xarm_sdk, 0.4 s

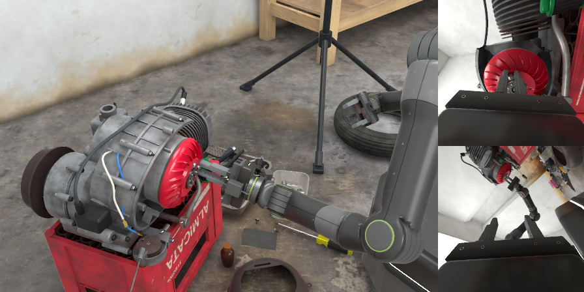R 456 -37 315, -21 95 23, -67 3 -74, 58. L 438 551 406, 85 48 20, 3 34 -94, 13. Camera -332 1044 1117, 67 -47 -58, -60 -80 -4
right.set_servo_cartesian([456.3, -36.7, 315.1, -72.7, 39.4, 23.9])
right.set_gripper_position(450)
left.set_servo_cartesian([438.4, 550.9, 406.4, -78.0, 16.2, -57.1])
left.set_gripper_position(99)

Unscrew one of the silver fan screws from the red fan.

right.set_servo_cartesian([456.5, -36.5, 315.1, -72.6, 39.3, 23.9])
left.set_servo_cartesian([436.8, 551.1, 413.3, -76.1, -35.4, -68.4])
left.set_gripper_position(64)
